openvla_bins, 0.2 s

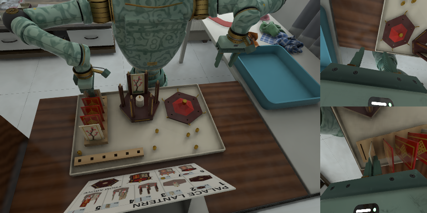R -297 -54 764, -7 59 80, 18 80 -58, 2. L 273 -183 746, -6 59 80, -99 5 -12, 52. Base. Camera 721, 7 -59 -80

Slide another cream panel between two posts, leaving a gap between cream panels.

129 120 118 128 128 128 1 128 128 128 128 128 128 121 128 128 128
